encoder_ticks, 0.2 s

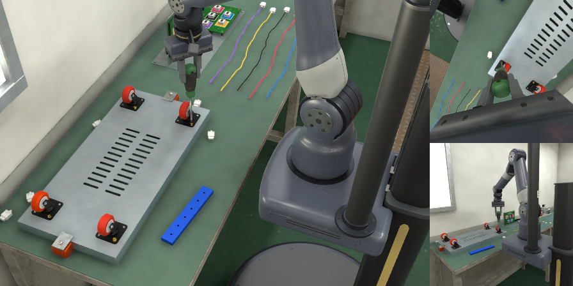R joints 11 23 98 0 58 29, 440 -74 179, 0 0 -100, 64 77 0, 31. Torso joints 582. Base. Camera -57 944 1049, 27 -66 -70, -92 -39 0
2174,2310,3168,2049,2711,2376,31,582,0,0,2048

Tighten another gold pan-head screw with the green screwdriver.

2172,2313,3165,2048,2712,2709,21,582,0,0,2048
